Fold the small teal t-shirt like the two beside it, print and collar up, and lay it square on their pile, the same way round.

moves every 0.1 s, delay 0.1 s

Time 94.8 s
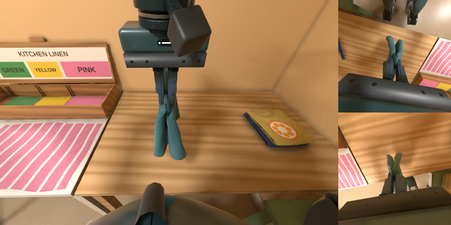C541 R498539337500600499600500502008e563490300 L498538303500599510400500499008e426479276 E494541

hold
hold
hold
hold
B500500498
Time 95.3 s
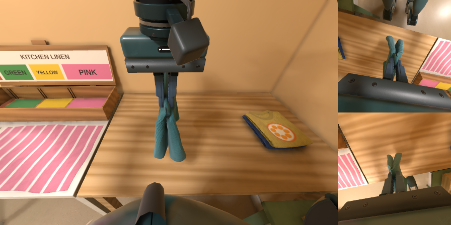C541 R498541337500600499600500501008e563491301 L498539303500599510400500499008e426479276 E494541

B500500492
B500499481
B501498469
B502498458
B502497449
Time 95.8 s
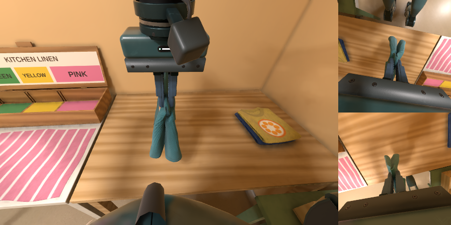C541 R498541337500600499600500501008e563491301 L498539303500599510400500499008e426479276 E494541

B502497441
B502497433
B503497428
B503496424
B503496422
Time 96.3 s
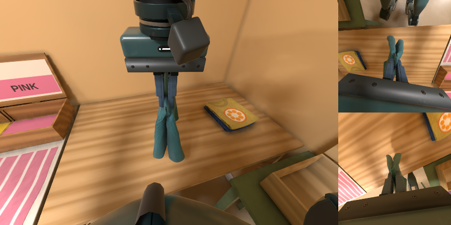C541 R498541337500600499600500502008e563491301 L498539303500599510400500499008e426479276 E494541

B502496422
B502496423
B503496426
B503496432
B502497438
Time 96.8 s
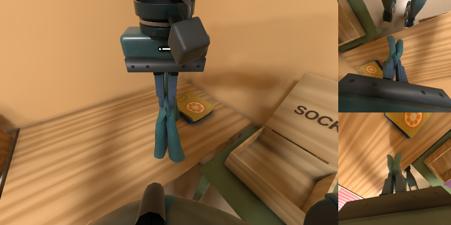C541 R498541337500600499600500502008e563491301 L498539303499599510400500499008e426479276 E494541

B502497444
B502498454
B502498463
B501499475
B500499487
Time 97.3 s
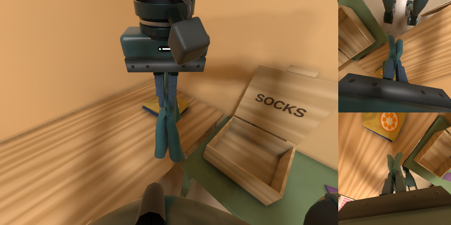C541 R498541337500600499600500502008e563491301 L498539303499599510400500499008e426479276 E494541

hold
hold
hold
hold
hold
